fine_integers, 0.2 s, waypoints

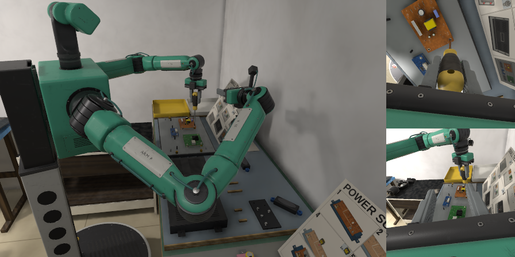R 562 -258 381, 8 99 -14, 100 -8 0, 49. L 651 125 198, 1 -1 -100, 57 -82 1, 33. Base. Camera -14 -1014 684, 45 78 -45, 87 -49 3
56246,-25844,38095,-13783,-12661,-11969,4946,65095,12471,19844,29897,9259,83,3278,0,0,0

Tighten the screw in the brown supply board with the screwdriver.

56264,-25825,38106,-13782,-12664,-11970,4946,65225,12367,19657,31289,796,14,0,4,3,1
